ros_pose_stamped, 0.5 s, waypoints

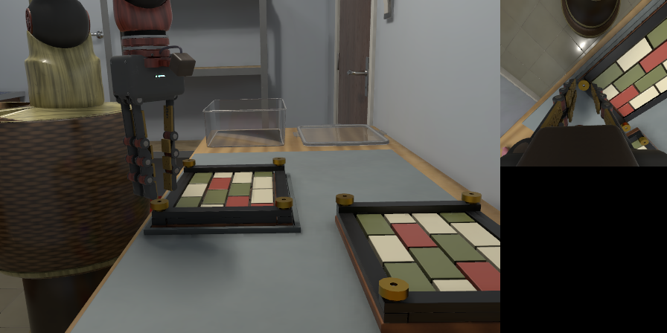R 185 -468 91, 0 -1 -100, 85 52 0, 33. Camera 140 -1132 268, 26 93 -24, 96 -28 -3
pose: {position: {x: 0.1854, y: -0.4683, z: 0.0906}, orientation: {x: 0.489, y: 0.872, z: -0.003, w: 0.004}}
gripper: {position: 0.0325}

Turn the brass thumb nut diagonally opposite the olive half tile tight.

pose: {position: {x: 0.1980, y: -0.4471, z: 0.1652}, orientation: {x: 0.322, y: 0.947, z: -0.002, w: 0.002}}
gripper: {position: 0.0797}
